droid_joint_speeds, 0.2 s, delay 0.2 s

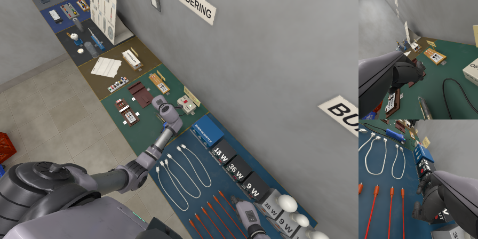R joints -48 31 128 41 -40 -31, 220 -290 93, 4 3 -100, 77 63 5, 10, tips 15 29 109, 22 64 110, 5 44 74, -11 40 66, -27 38 59. L joints 5 -7 79 -56 -65 78, 497 335 106, 13 20 -97, -45 -86 -24, 0, tips 41 -76 97, 21 -52 124, 5 -40 64, -11 -37 59, -25 -28 64. Torso joints 598. Base. Camera 208 29 885, 31 19 -93, 52 -85 0

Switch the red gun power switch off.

[0.01, 0.00, 0.00, 0.00, 0.00, 0.00, 0.90, 0.000, 0.000, 0.000, 0.000, 0.000, 0.000, 0.000, 0.000, 0.000, 0.000, 0.000, 0.000, 0.000, 0.000, 0.000, -0.18, 0.14, 0.13, 0.46, 1.02, -0.72, 1.00, 0.000, 0.000, 0.000, 0.000, 0.000, 0.000, 0.000, 0.000, 0.000, 0.000, 0.000, 0.000, -0.001, -0.006, -0.010, 0.000, 0.000, 0.000, 0.00]
